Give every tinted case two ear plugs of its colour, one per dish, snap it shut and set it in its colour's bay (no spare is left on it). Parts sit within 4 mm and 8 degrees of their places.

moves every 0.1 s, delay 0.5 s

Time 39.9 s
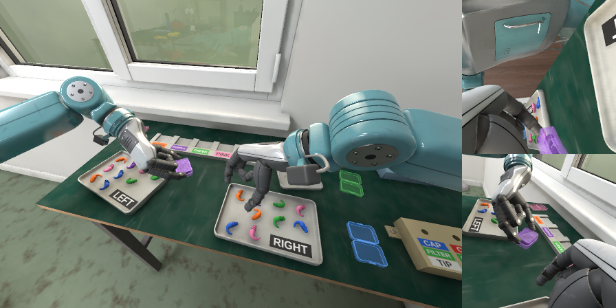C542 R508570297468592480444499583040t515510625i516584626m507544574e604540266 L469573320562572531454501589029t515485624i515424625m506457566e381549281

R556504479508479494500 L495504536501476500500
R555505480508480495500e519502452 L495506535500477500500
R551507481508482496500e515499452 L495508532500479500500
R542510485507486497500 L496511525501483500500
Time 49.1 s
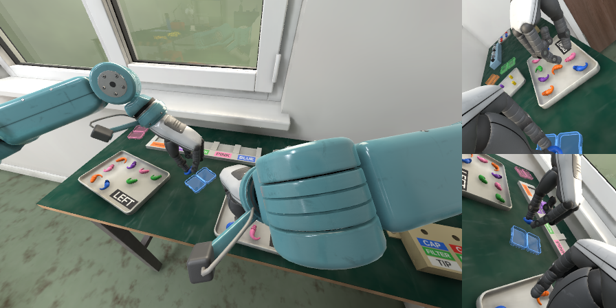C542 R503574290501600501468500595010t515529625i516564625m506544575e584527276 L476576319500600500400500510000t515464625i517445626m506456566e391544292

R500509499 Lt500501500
Lt500502500i500498500
Lt500502500i500498500
Rt500504499i500499500 Lt500505500i499494500m500500501
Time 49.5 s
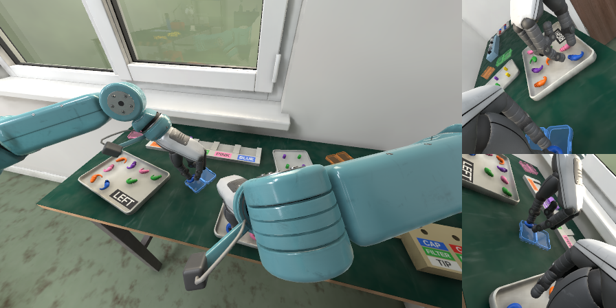C542 R501582289501600499469501595010t515529625i516564625m506544575e582531277 L476584319499600500400499506000t515464625i516445626m506456566e390546291

Rt500506500i500497501 Lt500503500m500499503
Lt500501499i499497499m500499504
Rt500504500i500495500 Lt500499499m500499504
Rt500505500i501493500 Lm500500502
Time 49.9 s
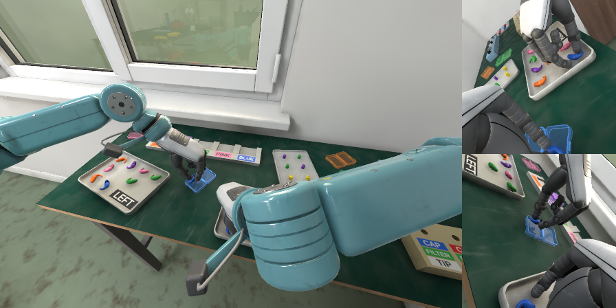C542 R501585289500600500469500595010t515529625i516564625m506544575e582534278 L476584319499600500400499506002t515467625i516443626m506456566e390546291

Rt500505500i501493500 Lt500499500m500500502
Rt500501500i501496500 Lm500500502
Rt500504498i501494497m500500499
Rt501506498i501493497m500500497 L500499500m500500502
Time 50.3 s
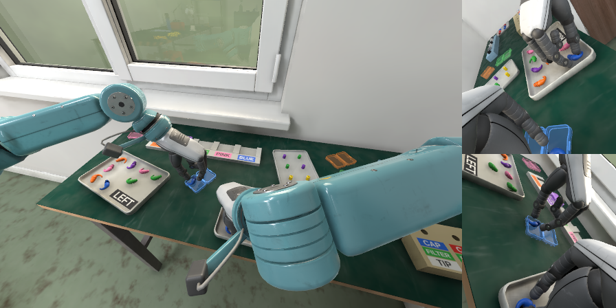C542 R501585289500600500469500595004t515534625i516562626m506544575e582534278 L476584319499600500400499506007t515469624i516439625m506455569e390546291

Rt501509497i501493497 L500494500
R500499500i501493498m500500497 L500489500t500504500i500496500m500501501
R500496500m500500497 L499487500t500509500i500491500
R500491501m500500497 L497487499t500514500i499486500m500501501
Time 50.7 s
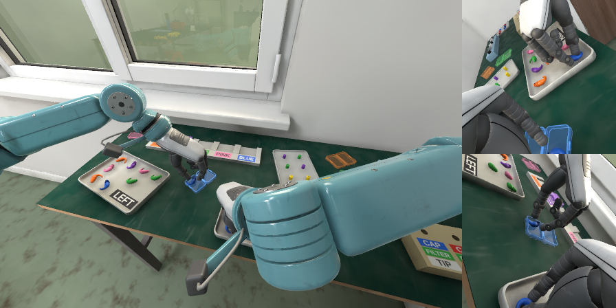C542 R501585289500600500469500595000t515536625i516558627m506544575e582534278 L476584319499600500400499506006t515468624i515438625m507455572e390546291

R498484503500501500500 L492487497t500517500i499483500
R495479507t501507498i501492498m500500497e494485500 L487487495t500515500i500486500
R487478515500502500500e487484502 L482489494e486492487
R481481524500503500500e480486503 L479491492
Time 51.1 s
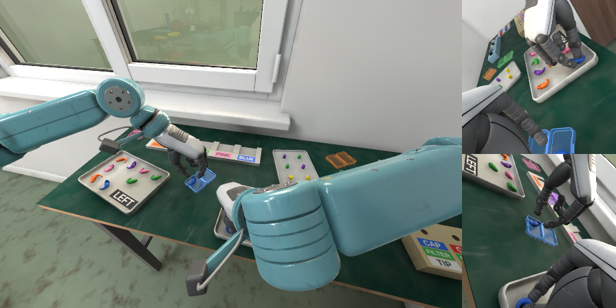C542 R501585289500600499469500595000t515537624i516557626m506544571e582534278 L476581319499600500400499506009t515470624i515436625m507456574e390546291

R474486531500504500500m500501498e473491505 L476494491
R471492536500505500500e468497506 L476498491
R471499537500505500500 L476501492
R473504534501505500500 L477501492
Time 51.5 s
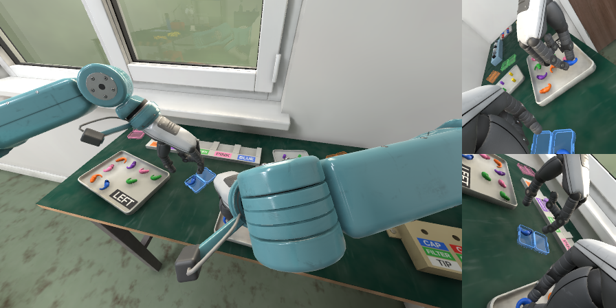C542 R500578291500600500470500595000t515537624i516557626m507544568e581530278 L472575317499600501400499506036t515488624i515418625m507457574e388544289

R478508527501504500500 L478503492
R484509520 L479505492
R492507510 L484506494
R498503503 L490506496
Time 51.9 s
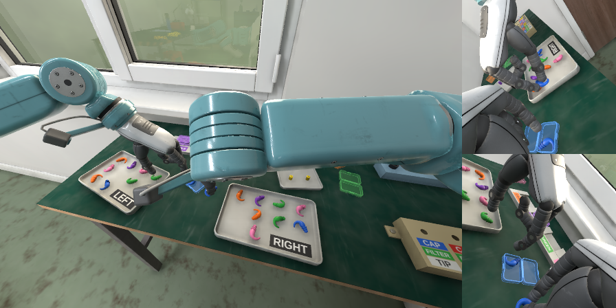C542 R488573305500600499476501597000t515537624i516557626m507545565e570527280 L462573314499600501400499506040t515491624i515416625m507457574e381541282

L495504498
hold
hold
hold
